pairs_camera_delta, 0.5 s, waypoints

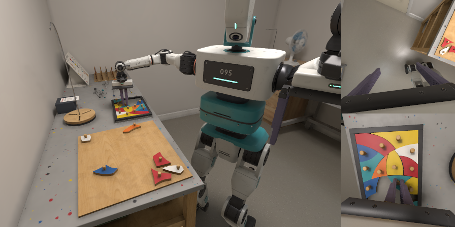R -313 -67 1305, 2 89 46, -99 8 -12, 13. L 300 79 409, 2 89 46, -78 -28 57, 128. Base. Camera 573, -2 -89 -46

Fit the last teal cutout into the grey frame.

R: position x=+0 y=+0 z=+0 rotation rx=+0.0 ry=+0.1 rz=+0.2 grip=+13 | L: position x=+0 y=+0 z=+0 | base forward=+0 left=+0 turn_left=+0.0
